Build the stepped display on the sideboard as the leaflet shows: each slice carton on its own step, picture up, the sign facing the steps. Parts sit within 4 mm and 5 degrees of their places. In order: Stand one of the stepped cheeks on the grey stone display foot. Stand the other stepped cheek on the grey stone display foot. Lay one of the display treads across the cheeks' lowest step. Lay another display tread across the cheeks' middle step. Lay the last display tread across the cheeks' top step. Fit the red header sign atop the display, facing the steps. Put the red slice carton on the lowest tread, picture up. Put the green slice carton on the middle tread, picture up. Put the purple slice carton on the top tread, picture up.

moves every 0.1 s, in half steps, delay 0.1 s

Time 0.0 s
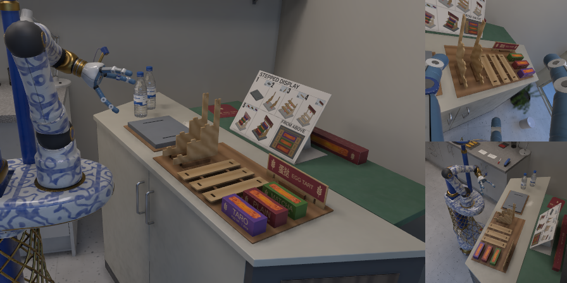C523 R433595586593535492490504401142t500418647i571541647m429541647e386545516

hold
R500496500t500506500i495497500m505497500
R500490500t500512500i490494500m510494500
R500490500t500511500i490494500m510494500
Rt500509499i491495499m509495499
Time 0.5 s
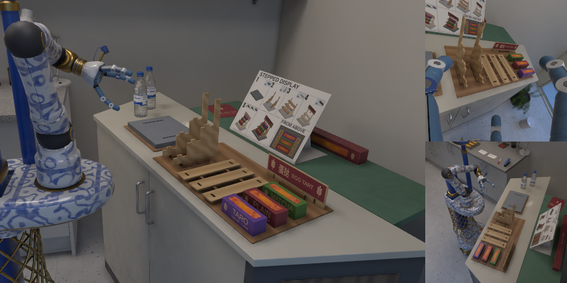C523 R433594587593535492490504401130t500427647i563537647m437537647e386545515

Rt500506500i491495500m509495500
Rt500505500i490495500m510495500
Rt500506500i490494500m510494500
R500498500t500507500i490494500m510494500
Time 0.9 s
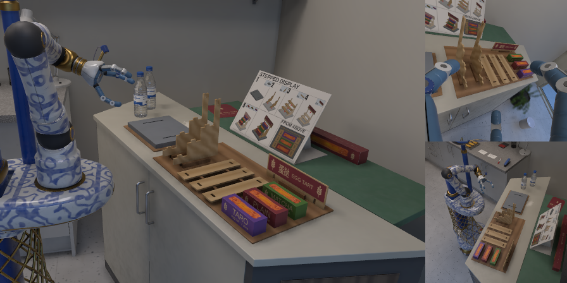C523 R433594586593535492490504401108t500435647i552531647m448531647e386545515

R500490500t500508500i490494500m510494500e500492500
R500474500t500508500i490494500m510494500e500476500
R500460500t500508500i490494500m510494500e501462498
R500456500t500508500i490494500m510494500e501456498
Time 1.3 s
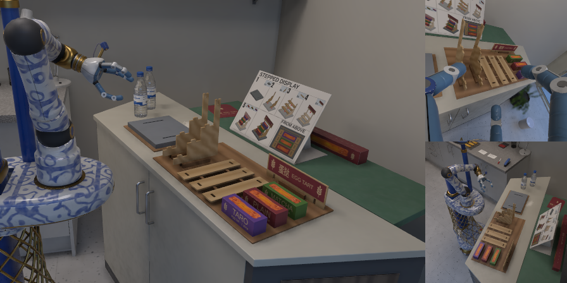C523 R433590587593535492490504401084t500444647i541524647m459524647e386543515

R500460500t500509500i489494500m511494500e500456500
R500472500t500510500i489494500m511494500e499466502
Rt500512500i490494500m510494500
Rt500512500i495497500m505497500
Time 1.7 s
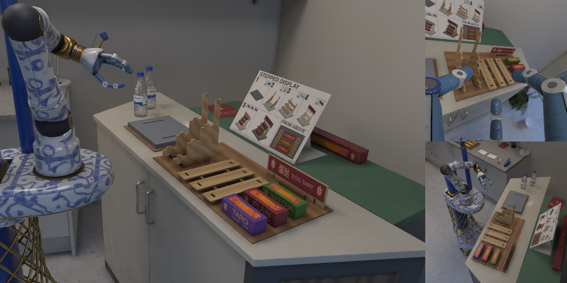C523 R433583587593535492490504401058t500456647i529517647m471517647e386535515

Rt500512500i496498500m504498500
Rt500509500i499499500m501499500
Rt500506498i490494496m510494496
Rt500514494i479488490m521488490
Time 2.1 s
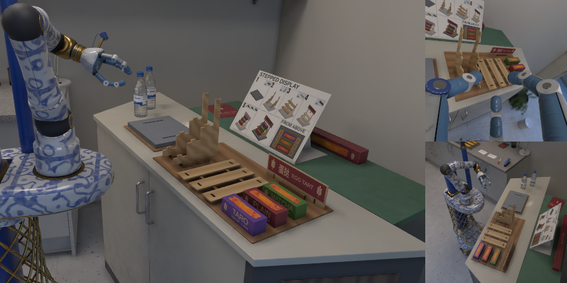C523 R433583587593535492490504401042t500469647i524514647m476514647e386535515

Rt500503500i501500500m499500500 B499500503
Rt500505499i497498499m503498499 B493502513
Rt500496503i512507505m488507505 B483505528
B474507544
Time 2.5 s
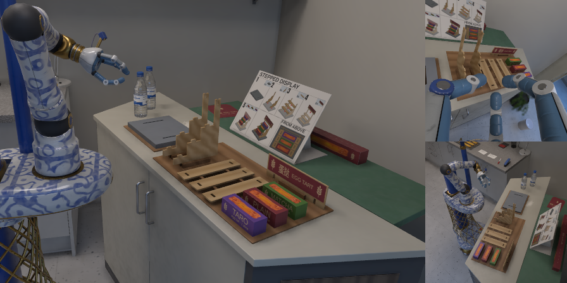C523 R431583588593535494492504400025t500476645i516509644m484509644e385535515

Rt500497502 B467508558
B463509566
B460510571
B460510569
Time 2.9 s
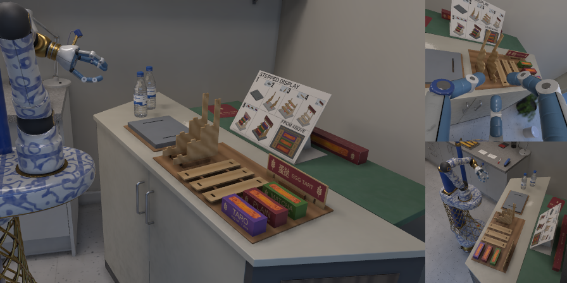C523 R408583598593535510509504401037t500473647i523513646m477513646e377535518

B464509562
B471507551
B480505537
B489503519
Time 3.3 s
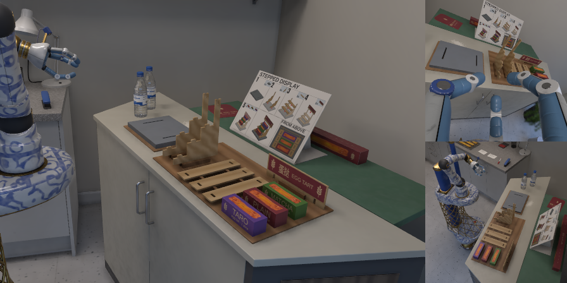C523 R384583603590535526526504404038t500473647i523513646m477513646e366535520

hold
hold
hold
hold
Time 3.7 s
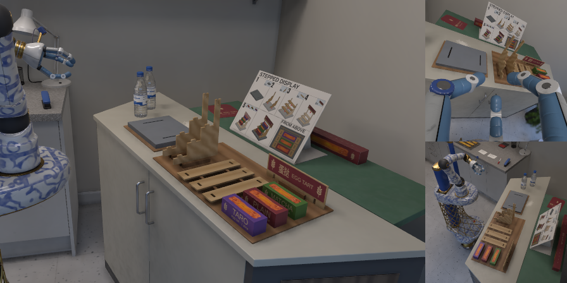C523 R382583604589535527528504404038t500473647i523513646m477513646e364535520

hold
R502500501502502501500
R501502502507504504500
R501504504514508510500
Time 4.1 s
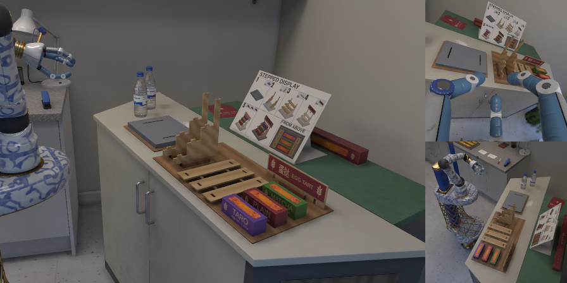C523 R382583604590535527527505404038t500473647i523513646m477513646e364535520

R501508504521512515500
R502510507528518519500
R503510509533522523500
R505512512541528525500
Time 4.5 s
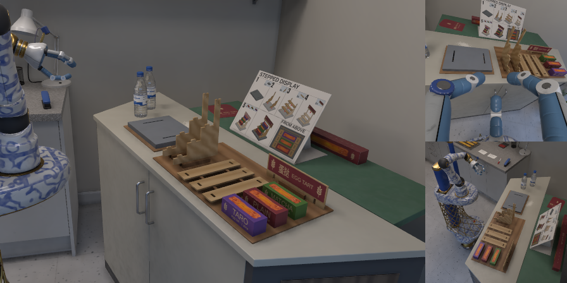C523 R382585605588541524515523404038t500473647i523513646m477513646e363534520

R504514514548534529500e475494507
R506514516553538531500
R507514519559544534500
R510516522564550536500
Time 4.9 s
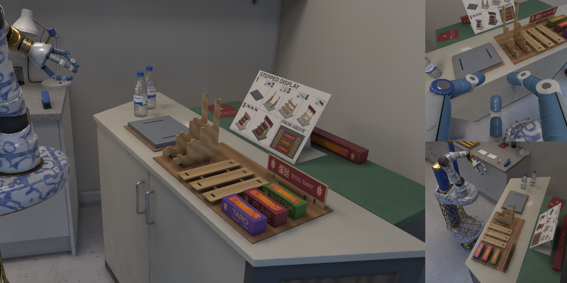C523 R383588608583552519483556419038t500473647i523513646m477513646e358533522

R511514526568558537500
R512512529572564537500e472494517
R515512532578570538500e471494518
R521508536582576540500e475494520
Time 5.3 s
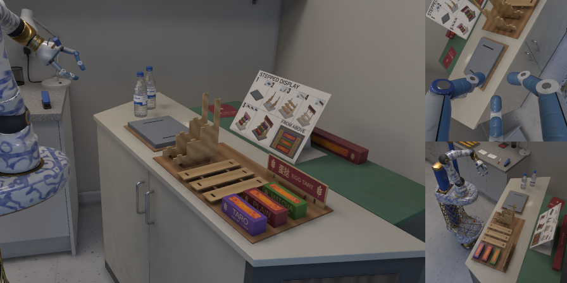C523 R385592613574566513440574471038t500473647i523513646m477513646e353531526

R526504539583582538500
R531500541585588538500
R535498542586592539500
R541492544586594539500
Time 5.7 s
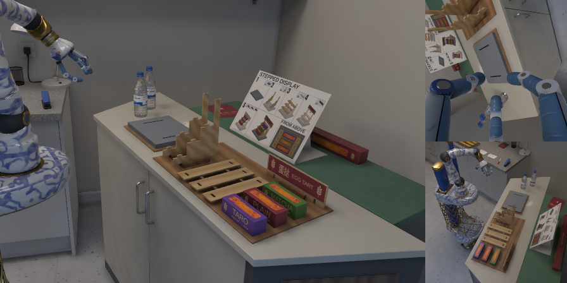C523 R390593622563577514430547554038t500473647i523513646m477513646e349530532

R550488542585596536500
R558482543587598537500
R563478540587600537500
R569474535585598536500
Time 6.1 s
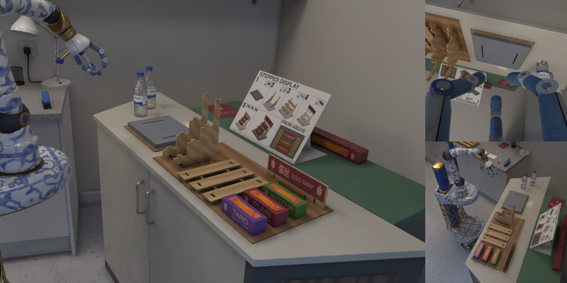C523 R400591631553582522485484598038t500473647i523513646m477513646e347529538

R576470531583596536500
R582466525581594535500
R582464519579590535500
R584462513579588535500
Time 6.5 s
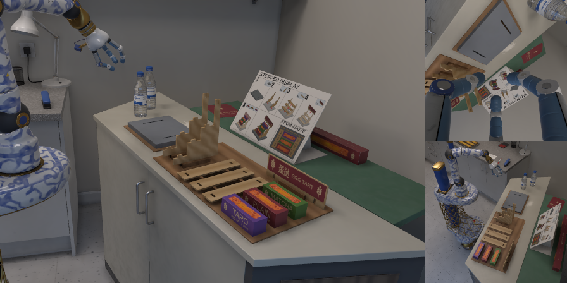C523 R416585638551580532556441558038t500473647i523513646m477513646e348528544

R586460505576582531500
R586460499573576528500
R581460493568570525500
R576462490564564524500
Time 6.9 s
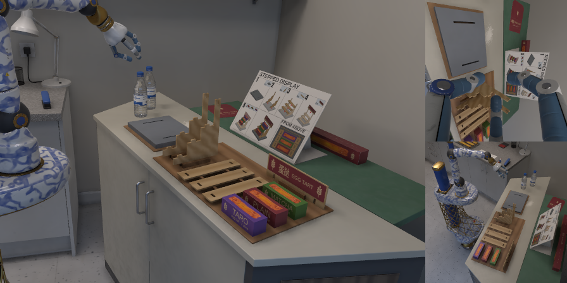C523 R432578640555574540582444492038t500473647i523513646m477513646e350527549

R571464488558556522500
R563468484553550518500
R557470484547542516500
R546474485540534512500
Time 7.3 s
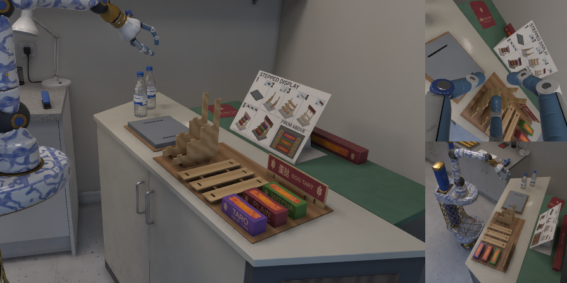C523 R449570638562565544572476434038t500473647i523513646m477513646e352527551

R538478484533528510500
R529484488525522508500
R521488492517516505500
R512494495510508501500
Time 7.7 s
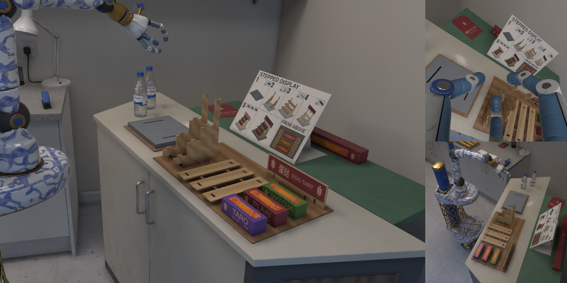C523 R456565635566560545558498419038t500473647i523513646m477513646e353527552

hold
R501498498
hold
hold
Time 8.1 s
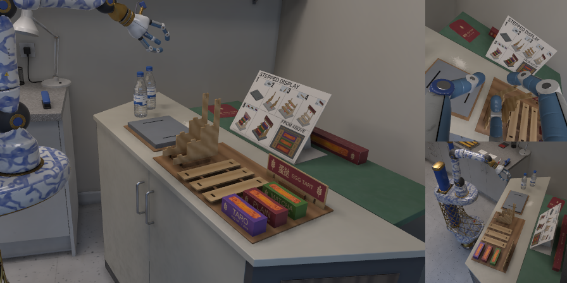C523 R457565635567559546556500417038t500473647i523513646m477513646e354527552

R511514505
R524532509
R539554516499502498500
R549568517500504494500
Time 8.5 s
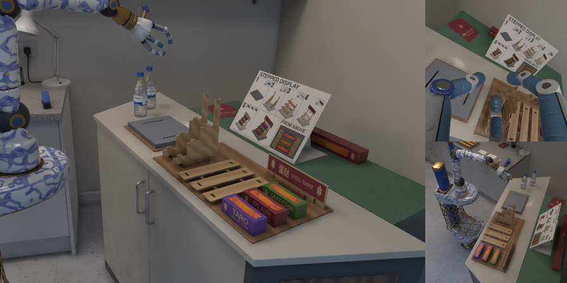C523 R461569636567559545556500417038t500473647i523513646m477513646e355528554

R556580515498504491500
R556588507499504489500
R548590487498504491500
R536588465500502494500
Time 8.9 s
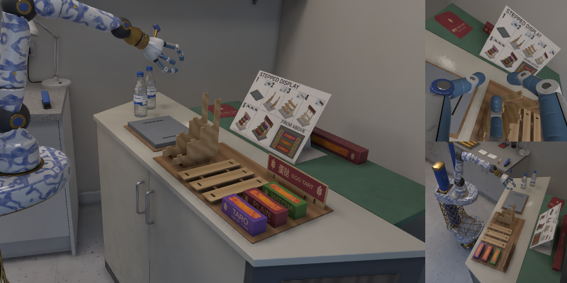C523 R472586638572555542553496415038t500473647i523513646m477513646e364529562

R522580440
R511572424500500500500
R504564420501498504500
R500558423500496508500
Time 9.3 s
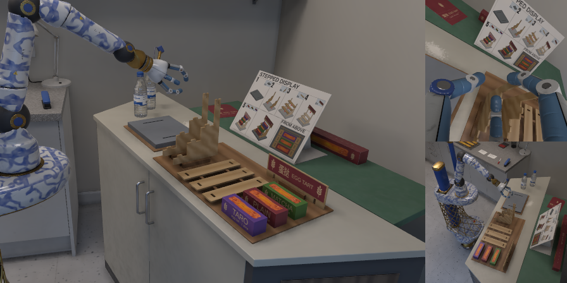C523 R476603625573554542553495415038t500473647i523513646m477513646e367530565

R500560423499496510500
R499566422499496510500
R504568432500496508500
R512564447501498504500
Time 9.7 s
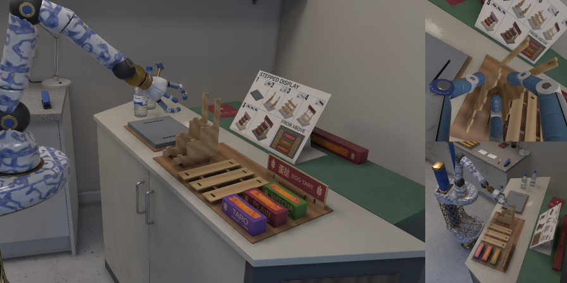C523 R476615609568558544555499417038t500473647i523513646m477513646e371530558

R518558474
R523550499
R523540513
R521532515
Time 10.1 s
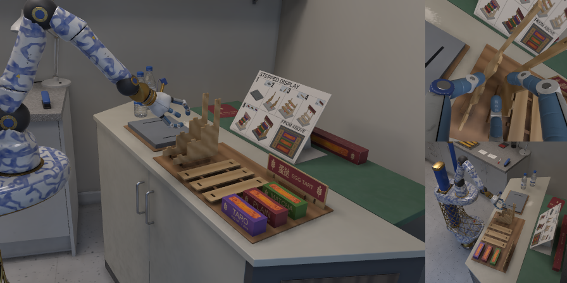C523 R480627605567559545556500417038t500473647i523513646m477513646e380533560

R514520508
hold
hold
hold
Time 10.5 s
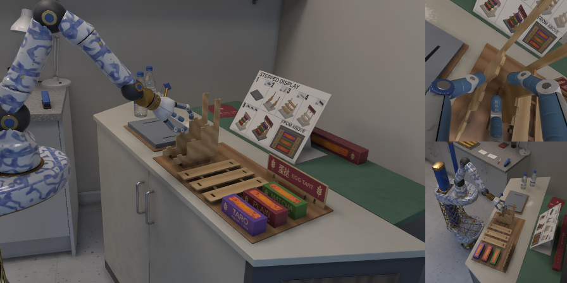C523 R483631607567559545556500417038t500473647i523513646m477513646e385536563

hold
hold
hold
R499498502
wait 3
R503516505502502501500
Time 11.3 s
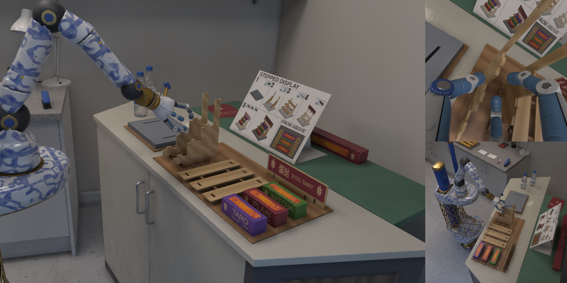C523 R482630607567559545556500417038t500473647i523513646m477513646e385535563

R507530511
R510540514500502500500
R511542512500502500500
R510542509
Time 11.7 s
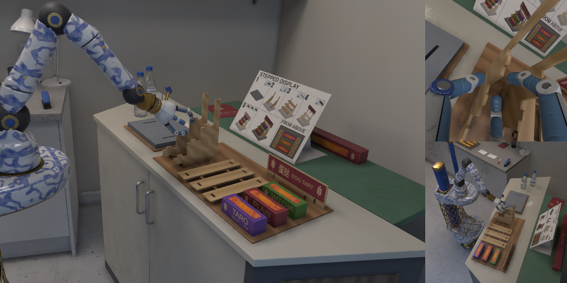C523 R484636609567559545555500417038t500473647i523513646m477513646e389538566

R508542507
R508538507
R507532504
R503518503
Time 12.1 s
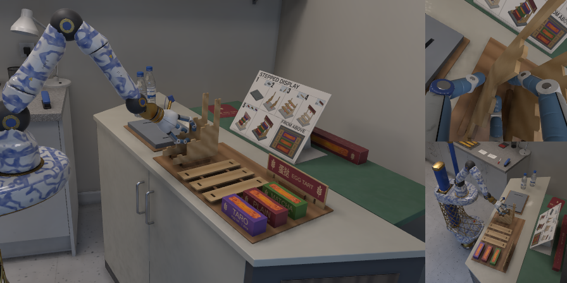C523 R486644610567559544555501416038t500473647i523513646m477513646e395542570

R502506501
R500500500
hold
R500502500
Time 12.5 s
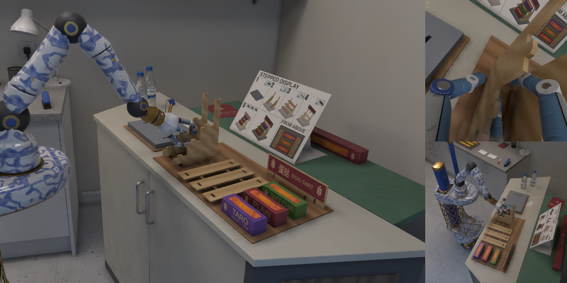C523 R486647611568559544555500416038t500473647i523513646m477513646e397544572

R502510499499498504500
R504518499498498506500
R504514499499498504500
hold
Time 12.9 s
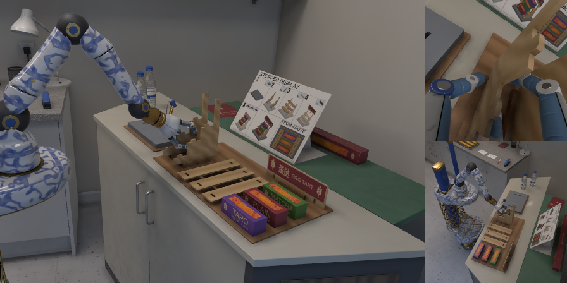C523 R487649611566561544555501417038t500473647i523513646m477513646e398545571

hold
Rt500503500i498499500m502499500
Rt500505500i496498500m504498500
Rt500505500
Rt500505500i496498500m504498500
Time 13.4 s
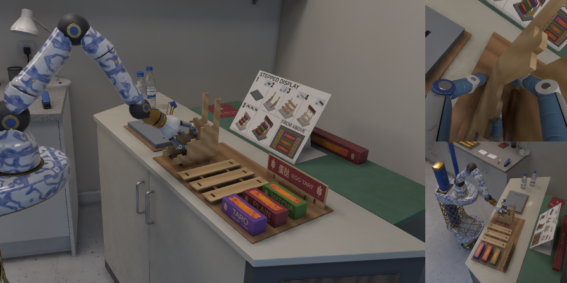C523 R487650611565561545556501417034t500475647i522513646m478513646e399545571

Rt500505500i496498500m504498500
Rt500505500i496498500m504498500
Rt500505500i496498500m504498500
Rt500505500i496497500m504497500
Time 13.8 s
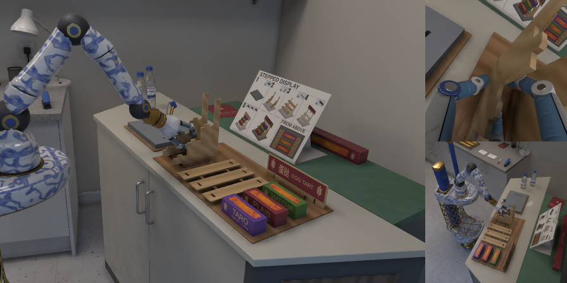C523 R487650611565561545556501417023t500482647i517510646m483510646e399545571

Rt500505500i496497500m504497500
Rt500505500i496497500m504497500
Rt500505500i496498500m504498500
Rt500501500i495498500m505497500
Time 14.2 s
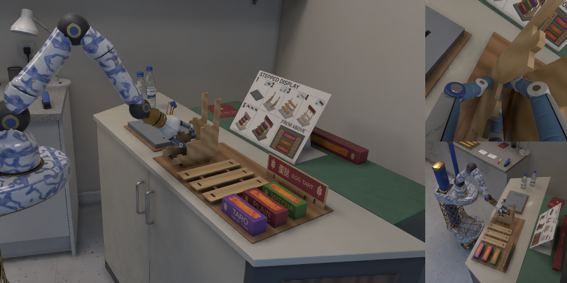C523 R487650611565561545556501417013t500487647i513508647m487508647e399545571

Ri500500499m505497500
Rt500508496i492494495m508495495
Rt500520489i480487486m520488485
Rt500529481i469481474m530481472
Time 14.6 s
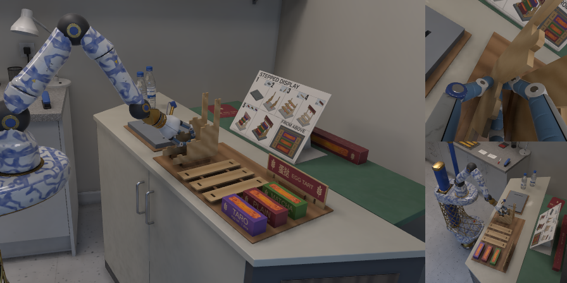C523 R487650611565561545556501417008t500488647i510507646m491507647e399545571

Rt500530479i471481473m528480473
Rt500530479m528481473
Ri472481473
Rt500529480
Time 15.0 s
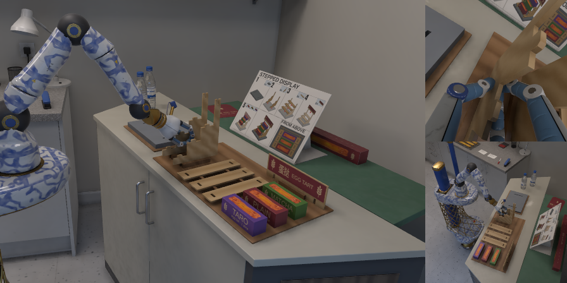C523 R487650611565561545556501417001t500490646i505506644m495506644e399545571

hold
R500498500
R500484500
R498468499
R495450503
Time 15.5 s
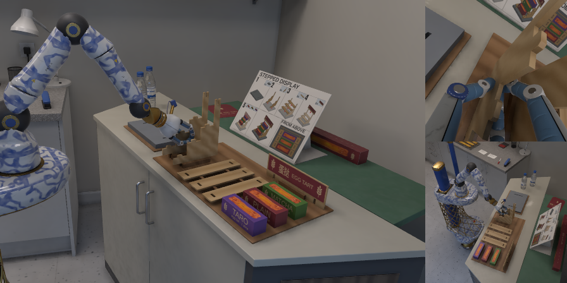C523 R487648611565561545556501417001t500490646i505506644m495506644e398545571

R489438509
R468434528501500498500
R446438548504500495500
R430444565506498494500
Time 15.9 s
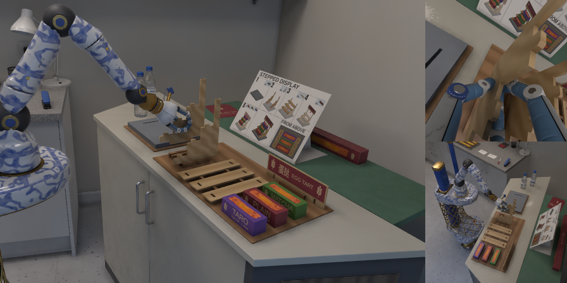C523 R482635615566560545556501417001t500491646i505506644m495506644e390539567

R428450566507498492500
R428452566509500490500
R425454569509500490500
R427460574507498492500
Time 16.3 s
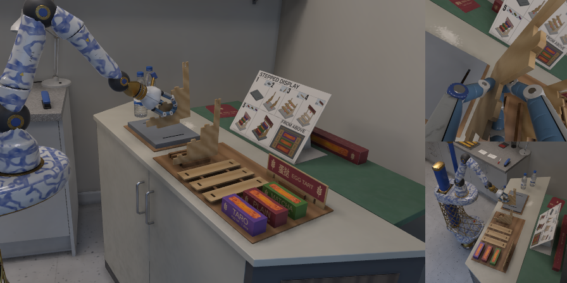C523 R467625628569553549556502417001t500491646i505506644m495506644e376533569

R434468580506498495500
R447484591
R460500599499500502500e479512554
R470516606496500505500e484522574
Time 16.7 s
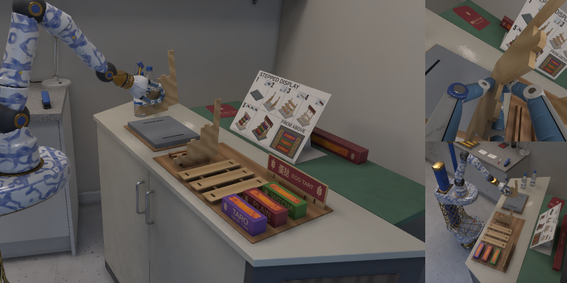C523 R454620646570550551557503418001t500491646i505506644m495506644e367532573

R476526606495500509500e482530587
R484534602493502510500e477540596
R486538602493502510500e466552605
R488542601493500508500e459566609
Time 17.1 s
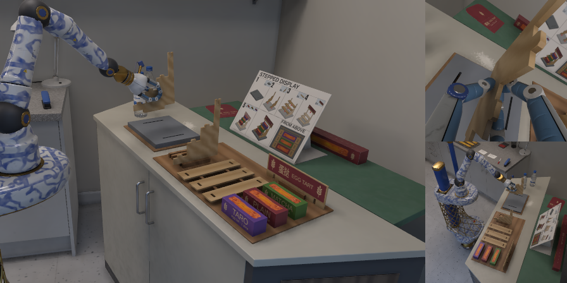C523 R450625668567557548557502418001t500491646i505506644m495506644e362538590

R491542593496500507500
R493544565
R497546537
R501544511
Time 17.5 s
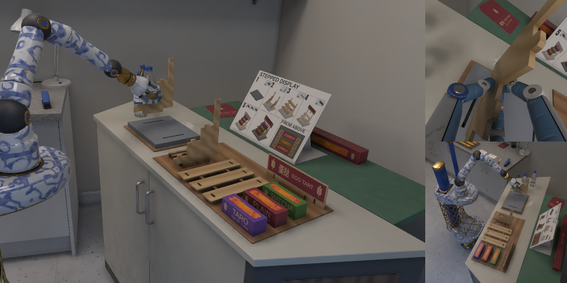C523 R447633684565561546557502418001t500491646i505506644m495506644e354552610

R501536502
R501520498
hold
hold
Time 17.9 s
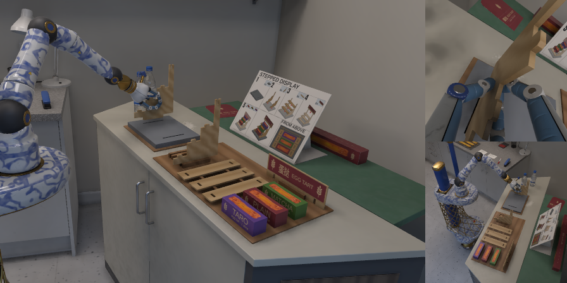C523 R447641685565560546556502417001t500491646i505506644m495506644e358554613

hold
R500502500
R500506500
R500510500
R500510500
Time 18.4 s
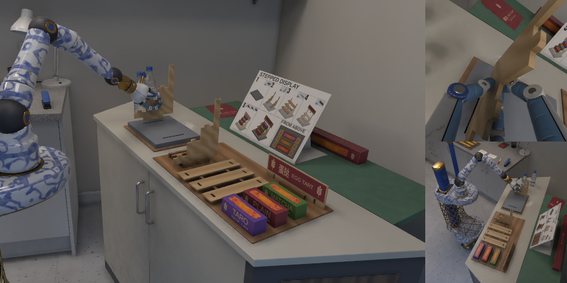C523 R447642685565560546556502417001t500491646i505506644m495506644e359554612

R500510500501498498500
R498510499
R501508498
R498508499
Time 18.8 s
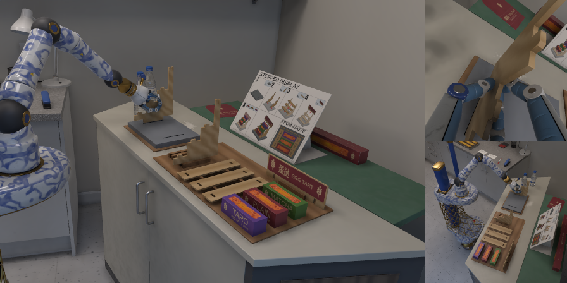C523 R447644685565560547557502418001t500491646i505506644m495506644e362554612

R500506500
R501506498
R501506498
R500508500
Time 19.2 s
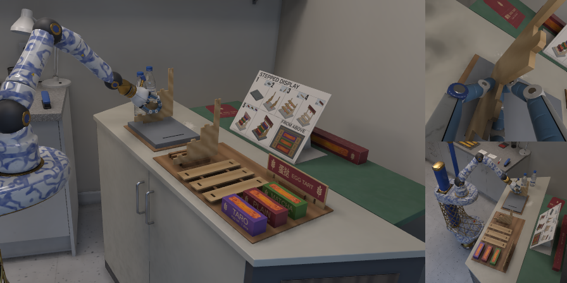C523 R447646685565560547557502418001t500491646i505506644m495506644e363555612

R500510500
R500512500
R500510500
R500508500
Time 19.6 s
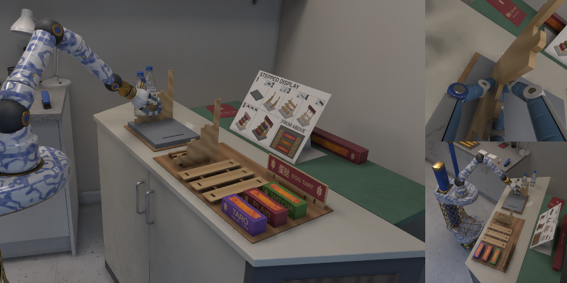C523 R447648685565560547557502418001t500491646i505506644m495506644e364556613

hold
R499502498
hold
hold
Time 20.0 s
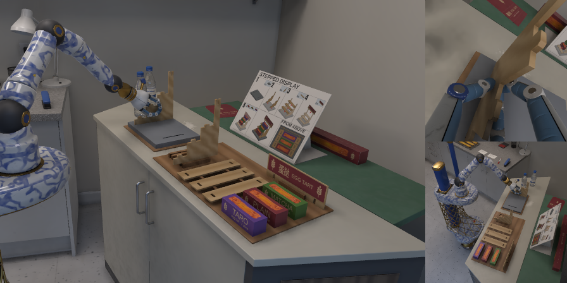C523 R447649685565559547557502418001t500491646i505506644m495506644e365556613

R500500500
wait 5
Rm527481473
Ri473481473m526481473
Rt500528481i475481475m525481475
Rt500514492i488490490m512490490
R498502499t500499500i503500500m497500500
Ri504501500m496500500
Rt500499500i505501500m495501500
